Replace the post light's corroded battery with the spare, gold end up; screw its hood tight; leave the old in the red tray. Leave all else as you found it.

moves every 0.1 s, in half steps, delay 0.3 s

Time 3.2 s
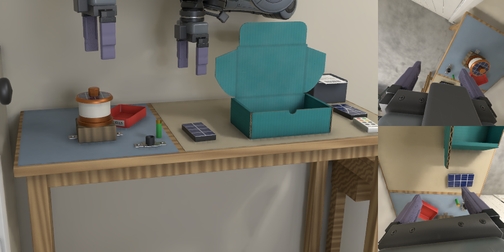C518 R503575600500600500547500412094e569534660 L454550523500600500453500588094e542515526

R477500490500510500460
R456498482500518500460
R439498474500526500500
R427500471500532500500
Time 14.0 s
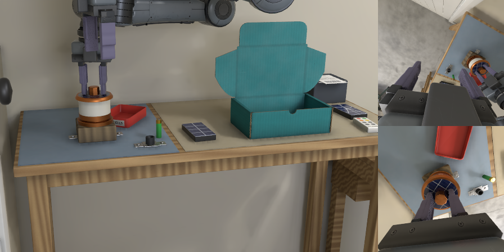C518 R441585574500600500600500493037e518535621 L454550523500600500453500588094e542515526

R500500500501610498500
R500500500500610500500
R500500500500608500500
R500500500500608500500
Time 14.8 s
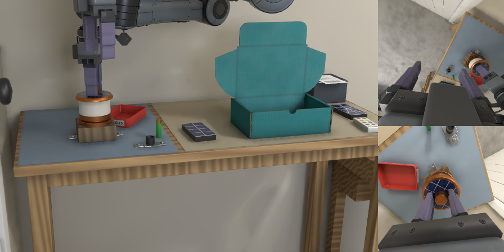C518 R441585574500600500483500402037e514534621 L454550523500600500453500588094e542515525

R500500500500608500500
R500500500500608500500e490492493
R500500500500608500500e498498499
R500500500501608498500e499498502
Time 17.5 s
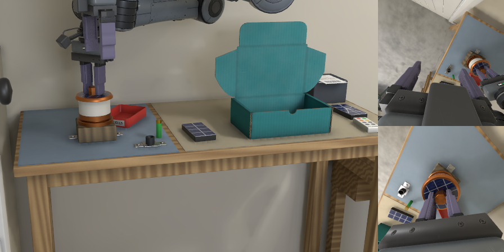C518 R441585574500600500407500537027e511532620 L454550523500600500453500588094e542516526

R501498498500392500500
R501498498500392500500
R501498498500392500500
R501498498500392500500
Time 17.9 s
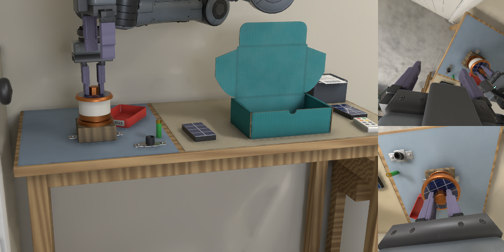C518 R440584574500600500410500457027e515534621 L454550523500600500453500588094e542516526

R501498498500392500500
R503498500500392500500
R503498500500394500500
R502498501500394500500
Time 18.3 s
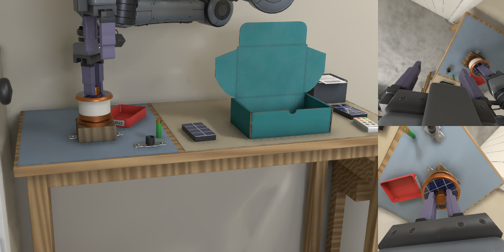C518 R440584574500600500471500404027e517535622 L454550523500600500453500588094e542516526

R502498501500392500500
R502498501500392500500
R502498501500392500500
R502498501500392500500
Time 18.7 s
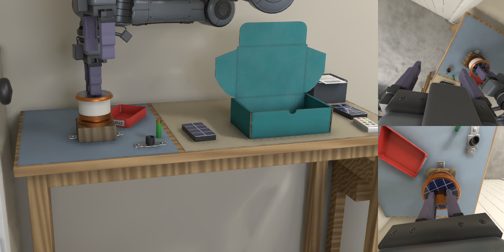C518 R440584574500600500551500414027e518535621 L454550523500600500453500588094e542516525

R502498501500392500500
R502498501500392500500
R500498500500392500500
R500498500502394501500
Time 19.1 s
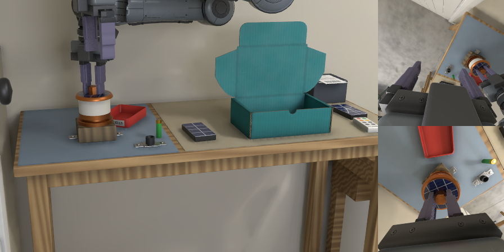C518 R440584574500600500598500480027e517534618 L454550523500600500453500588094e542516525

R500498500502392501500
R500496500500392500500
R500494500500392500500
R500492500500396500500e491492488
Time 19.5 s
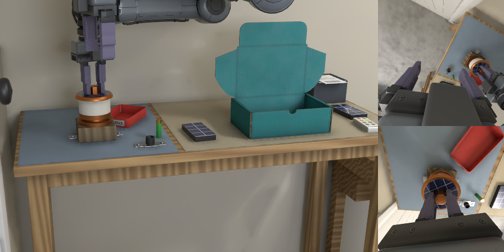C518 R441584574500600500581500559027e514532616 L454550523500600500453500588094e542516526

R500492500500414500500e502498494
R500490500500436500500e505500494
R500490500500464500500
hold
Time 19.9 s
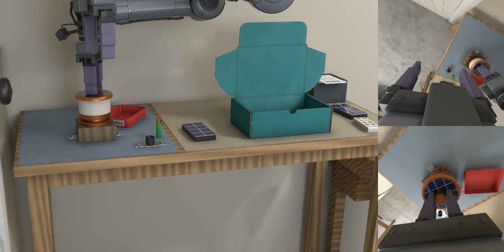C518 R441584574500600500511500599027e511530614 L454550523500600500453500588094e542516525

hold
R500486500
R499470502
R496450502500502500500e520498470
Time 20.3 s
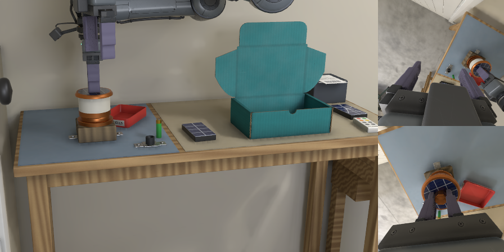C518 R441583574500600500481500598027e511530613 L454550523500600500453500588094e542515526

R491438508502504501500e520498473
R478450529500514500500e505500494
R462470551500524500500e486500515
R449486572500530500500
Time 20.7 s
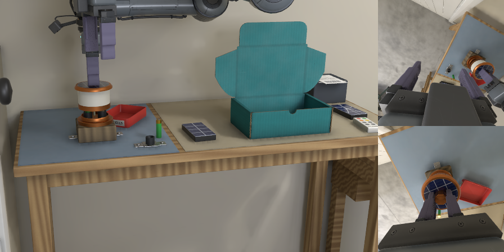C518 R440576574500600500481500598027e514529608 L454550523500600500453500588094e542515526

R441494578500534500500
R441502578502534501500
R449510569502534501500
R465534546500534500500
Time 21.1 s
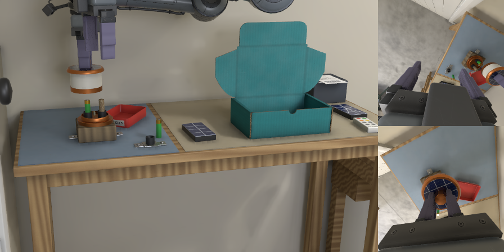C518 R433569585500600500497500600027e512529610 L454550523500600500453500588094e542515526

R482560524500532500500
R494584508500534500500
R499596502499536502500
R502588501500530503500
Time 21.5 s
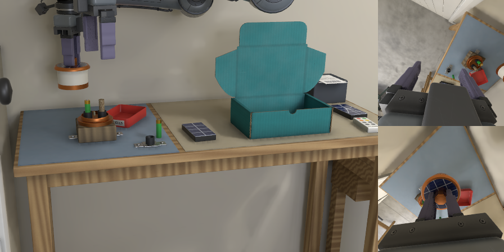C518 R422571598500600500521500598027e504528619 L454550523500600500453500588094e542515526

R503570500502524501500
R501546498500514500500
R500526497
R500512500
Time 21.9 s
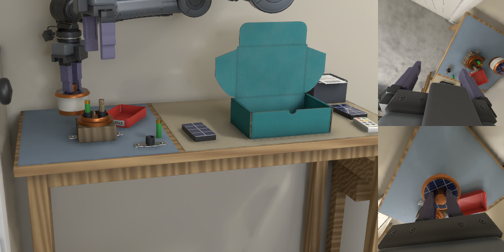C518 R421591600500600500547500588027e503529629 L454550523500600500453500588094e542515526

hold
hold
R503504500500500500513
hold
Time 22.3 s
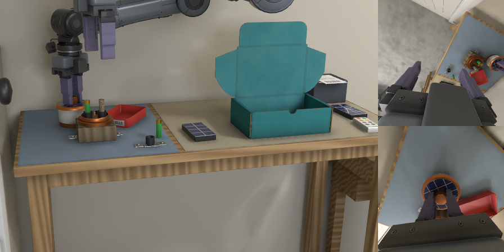C518 R421598600500600500553500585027e502529631 L454550523500600500453500588094e542515526

hold
hold
hold
hold
hold
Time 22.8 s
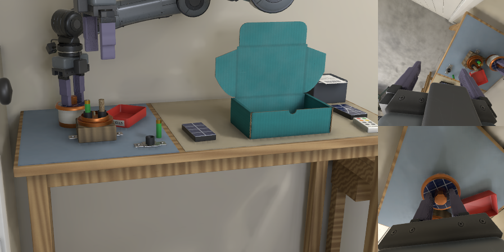C518 R421598600500600500553500585040e502529631 L454550523500600500453500588094e542515526

hold
R501502498
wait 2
R501490498500506500500
R502476497500512500500
R502458497500520500500
R508448493500530500483
R521456478500534500500
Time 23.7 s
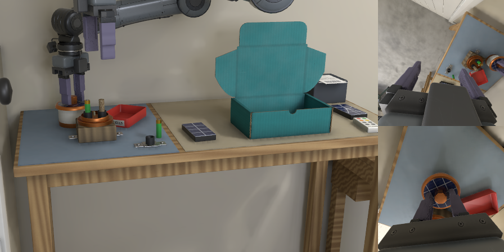C518 R421597600500600500555500583040e502529631 L454550523500600500453500588094e542515526

R534472465500534500500
R544488455501534498500
R548494449501536498500
R551496446500536500500
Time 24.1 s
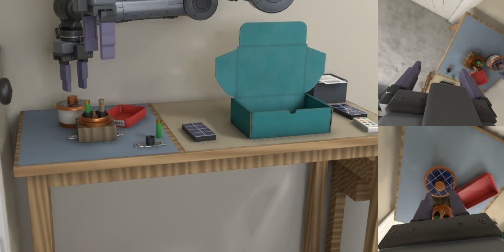C518 R424587597500600500573500569040e507531626 L454550523500600500453500588094e542515525

R551496446500534500500
R550498447500532500500
R547498450500532500500
R535498464500524500500
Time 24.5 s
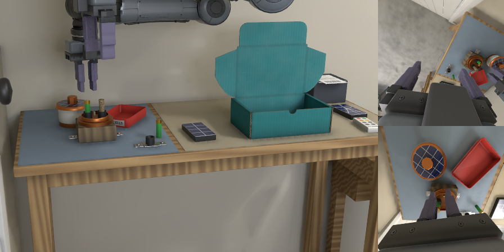C518 R435586585500600500588500547023e515534623 L454550523500600500453500588094e542515526

R522498477498516499500
R511498488
R504500495500502500500
hold
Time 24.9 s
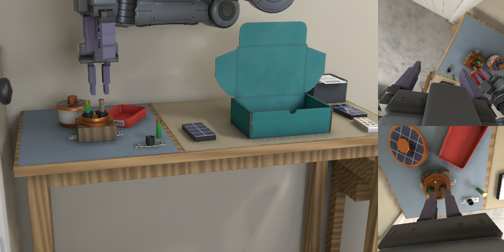C518 R444585576500600500596500527023e521536622 L454550523500600500453500588094e542515526

hold
hold
hold
R499498502
hold
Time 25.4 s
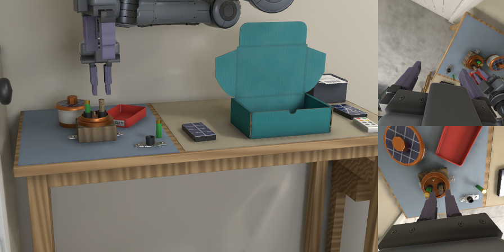C518 R445585575500600500597500525023e522536622 L454550523500600500453500588094e542515526

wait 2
R500510500
R498520499
R500534500
R500542500
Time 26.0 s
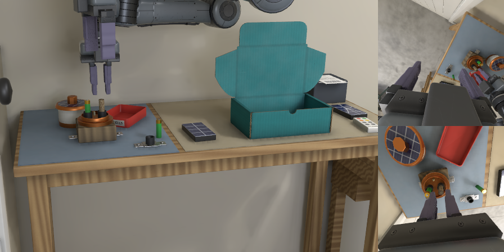C518 R445585575500600500597500525023e522536622 L454550523500600500453500588094e542515526

R502536501
R500524500
R500512500
hold
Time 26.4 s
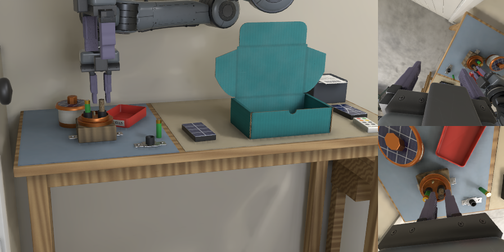C518 R445592575500600500597500525023e521536623 L454550523500600500453500588094e542515525

hold
R499500502500500500477
hold
hold
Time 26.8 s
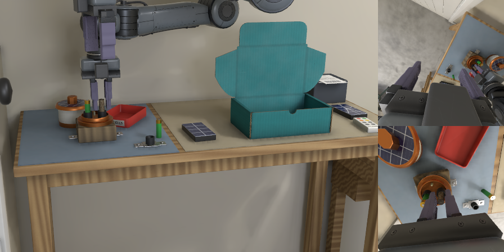C518 R445595575500600500597500525023e521536623 L454550523500600500453500588094e542515525

hold
hold
hold
hold
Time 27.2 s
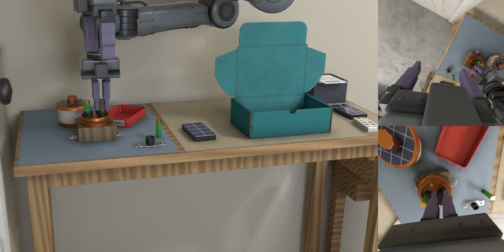C518 R445595575500600500597500525013e521536623 L454550523500600500453500588094e542515525

hold
R501486498500494500500
R500472500500486500500
R499452502500476500500
R502444507500468500500
R508462523500464500500
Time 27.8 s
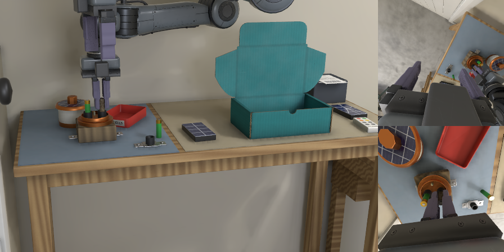C518 R445594575500600500596500528013e521536623 L454550523500600500453500588094e542515525

R514494541501464498500
R519516554501464498500
R520528560500462500500
R522532564500462500500
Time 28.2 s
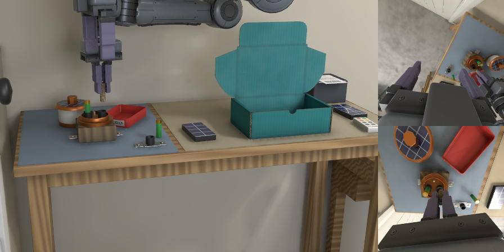C518 R446585579499600500586501551013e523536622 L454550522500600500453500588094e542515526

R521532566500464500500
R522532564500464500500
R522532561500466500500
R516524549501474498500
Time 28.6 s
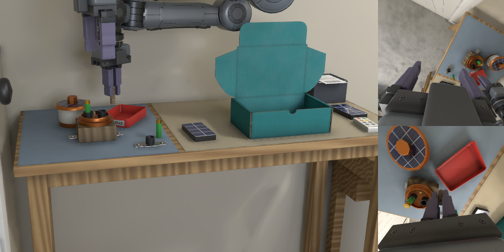C518 R450591593500600500568500573013e530539626 L454550523500600500453500588094e542515526

R509516532501482498500
R505508514
R502502504500498500500
hold
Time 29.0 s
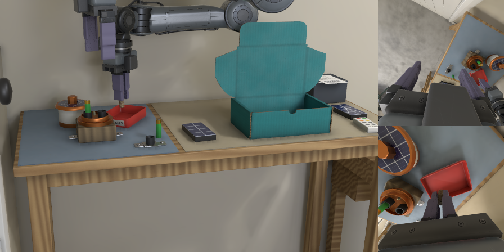C518 R454597604500600500550500587013e536540631 L454550523500600500453500588094e542515526

hold
R500510500
R500522500
R499534502
R500538500
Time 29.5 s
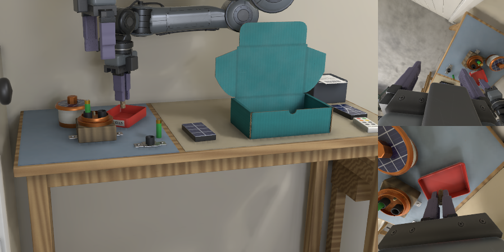C518 R455597605500600500548500588013e537540631 L454550523500600500453500588094e542515526

R500532500
R500520500
R500510500
hold
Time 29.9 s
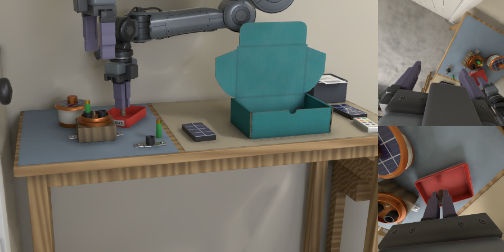C518 R454603606500600500548499588013e535540636 L454550523500600500453500588094e542515526

hold
R501502498500500500515
hold
hold
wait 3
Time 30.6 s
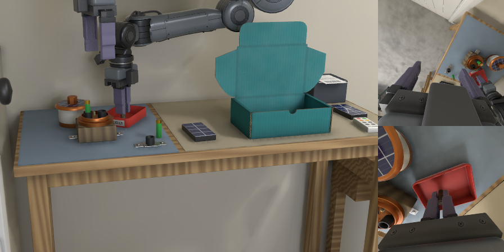C518 R454607606500600500548500588013e534540638 L454550523500600500453500588094e542515526

hold
hold
hold
hold
R500488500
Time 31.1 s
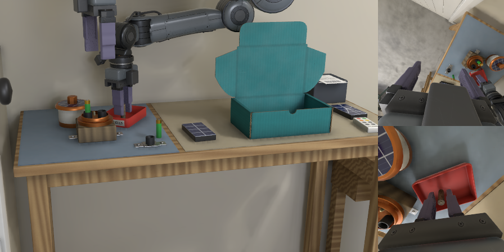C518 R455607605500600500548500588028e534540638 L454550523500600500453500588094e542515526

R500476500
R498464499
R500458497499500502500
R507470488497498508500
R516488475495494514500
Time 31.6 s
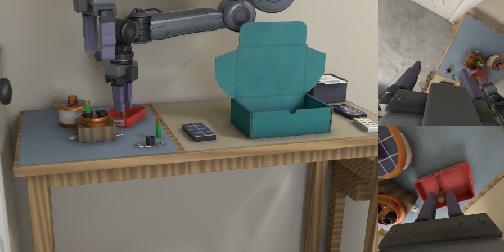C518 R455603605500600500548500588028e535540636 L454550523500600500453500588094e542515526

R530498457496494515500
R542498441498494513500
R553498432498494509500
R559498432501496506504
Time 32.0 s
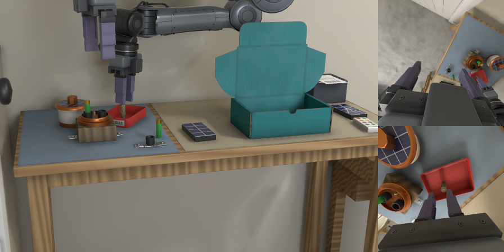C518 R456598603495600498546505589028e539540635 L454550523500600500453500588094e542515526

R561500436502496504500
R561500438503494502500
R558498443506496499500
R550498450507496498500
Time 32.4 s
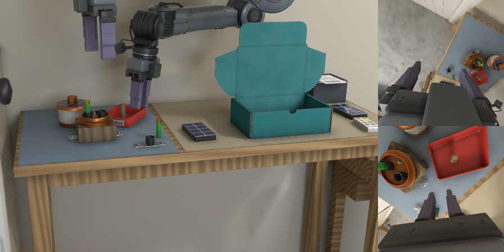C518 R469597587487599497542508591028e542540645 L454550523500600500453500588094e542515526

R538500466508496496500
R523500482508496496500
R509498492
hold
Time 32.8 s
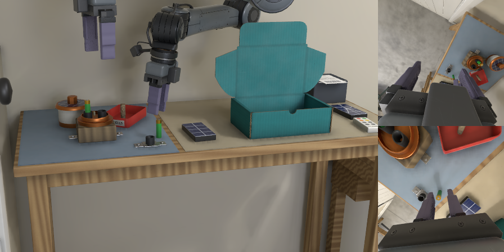C518 R480597576486599501539505592032e540540646 L454550523500600500453500588094e542515525

R502500501501500498500
hold
hold
R495508496
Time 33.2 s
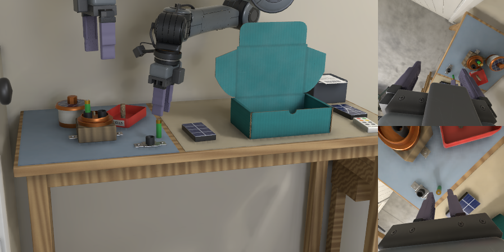C518 R483597574488599504537501593032e539540644 L454550523500600500453500588094e542515525

R492518491
R492532494
R497542498
R500538500
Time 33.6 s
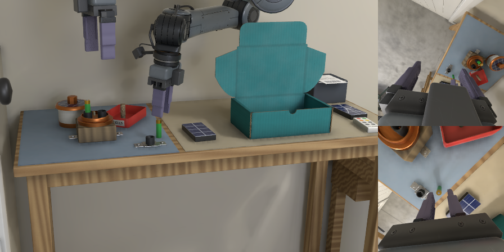C518 R483598573489599505537500593032e539540643 L454550523500600500453500588094e542515526

R500528500e493498510
R499514502
hold
hold
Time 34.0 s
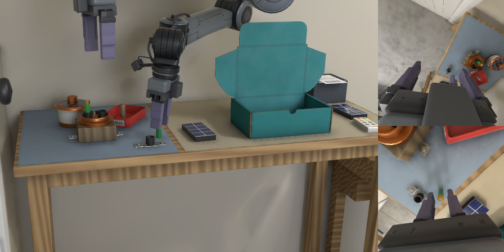C518 R482606572489599505537500593032e534540644 L454550523500600500453500588094e542515526

R501500498500500500468
hold
hold
hold
hold
